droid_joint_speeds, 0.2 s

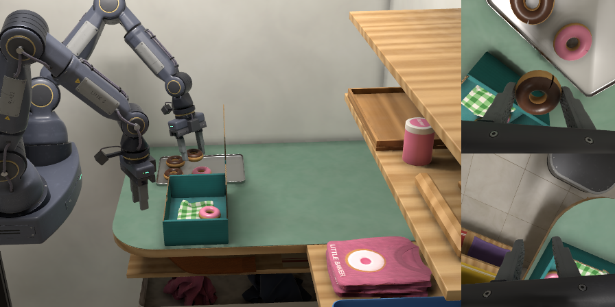R joints -18 23 -15 118 -21 43 -11, 386 -199 183, 0 0 -100, -50 87 0, 35. L joints 13 40 11 102 -30 32 -32, 505 201 118, 16 -18 -97, 76 65 0, 56. Torso joints 577. Base. Camera 605 -1617 1000, 1 90 -44, 100 -2 -2

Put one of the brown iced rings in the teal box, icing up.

[-0.01, -0.02, 0.00, -0.01, 0.00, 0.04, 0.00, 0.68, -0.54, 0.22, -0.05, -0.09, -0.17, -0.02, 0.65, 0.50, -0.010, 0.000, 0.000, 0.00]
